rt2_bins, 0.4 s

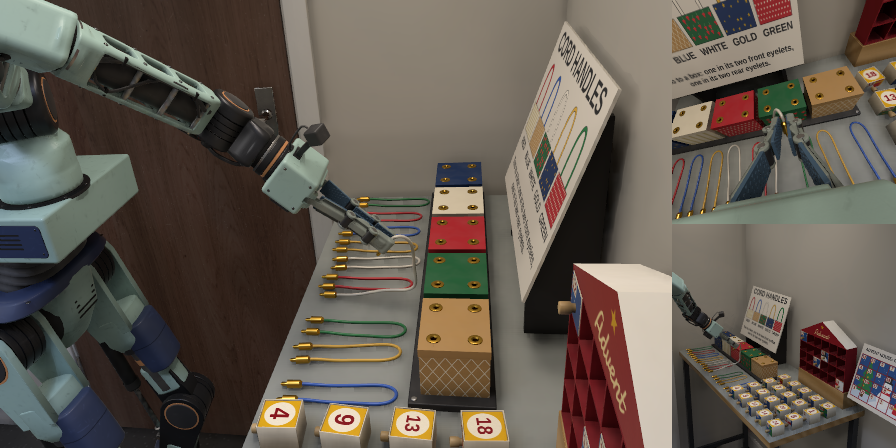R 594 -34 153, 74 3 -67, 3 -100 0, 10. Base. Camera 725 -816 584, -22 86 -45, 98 19 -11

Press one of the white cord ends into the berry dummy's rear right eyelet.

0 191 114 135 133 45 123 255 128 128 128
